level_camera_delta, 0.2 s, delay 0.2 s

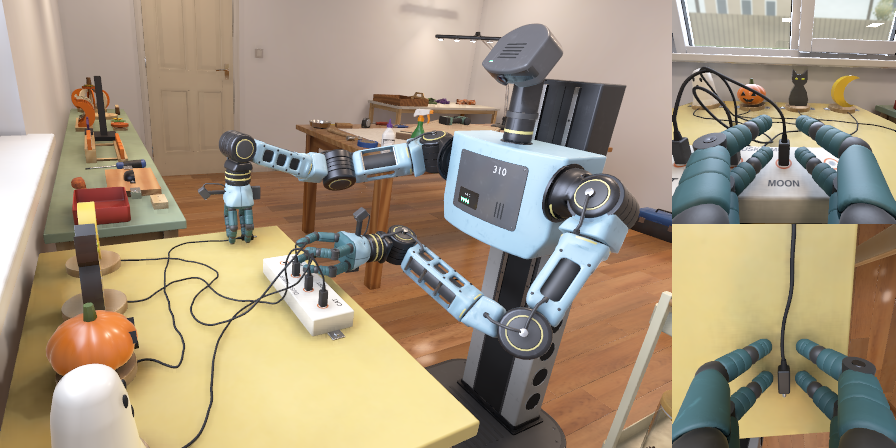R -213 422 998, 0 100 0, -38 0 93, 22, tips 19 -19 131, 19 19 131, -19 19 131, -19 -19 131. L -33 362 775, -89 -4 -46, -46 -2 89, 22, tips 18 19 131, 19 -19 131, -19 -19 131, -19 19 131. Base. Camera 1187, 2 35 94, 100 -7 0

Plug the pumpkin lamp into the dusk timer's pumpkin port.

R500500500500500500501t500500499i500501500m500501500r500499500 L522490511500500500501t500499500i500499500m500500500r500500500 B500500500
